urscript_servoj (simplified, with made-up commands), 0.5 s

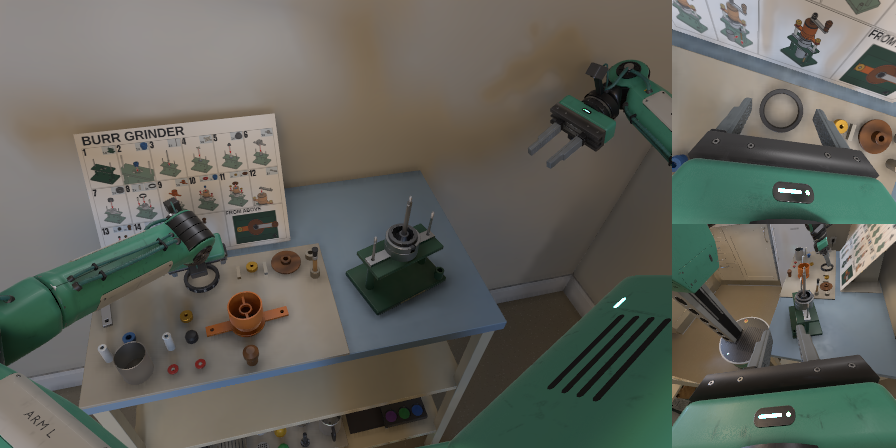R joints 93 47 -84 52 -31 107 -92, 665 -346 304, -31 82 -48, 93 36 1, 36. L joints 98 51 -116 95 67 -55 -115, 705 347 59, 45 8 -89, 18 -98 0, 91. Torso joints 580. Base. Camera 26 197 841, 69 -15 -71, -18 -98 3
right: servoj([1.6265, 0.8200, -1.4724, 0.9087, -0.5364, 1.8710, -1.6004])
right: rq_move(172)
left: servoj([1.7135, 0.8929, -2.0173, 1.6571, 1.1780, -0.9684, -2.0157])
left: rq_move(44)
set_torso([0.580])
set_base([0.000, 0.000, 0.0000])

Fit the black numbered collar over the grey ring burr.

right: servoj([1.6130, 0.8217, -1.4668, 0.9121, -0.5430, 1.8658, -1.6079])
left: servoj([1.6541, 0.8756, -2.0292, 1.6270, 1.1302, -0.9182, -1.9856])
set_torso([0.587])
